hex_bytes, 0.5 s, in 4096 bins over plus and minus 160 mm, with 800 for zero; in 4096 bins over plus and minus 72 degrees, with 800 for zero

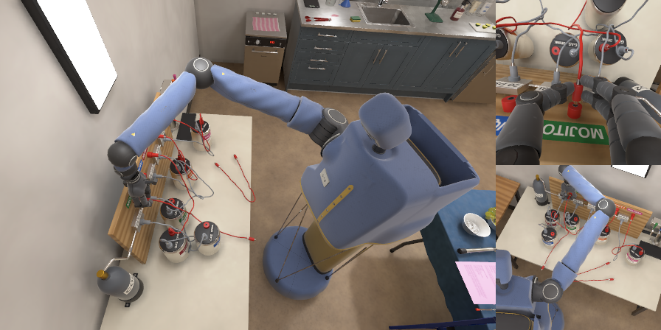R -395 1061 529, 4 100 0, 4 0 -100, 9, tips 0 -18 176, 15 12 177, -15 15 178. Base. Camera 1460, 5 82 57, 100 -6 0

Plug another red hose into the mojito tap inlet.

7977F18418007F0800FFF800800800800800800800800800800800800
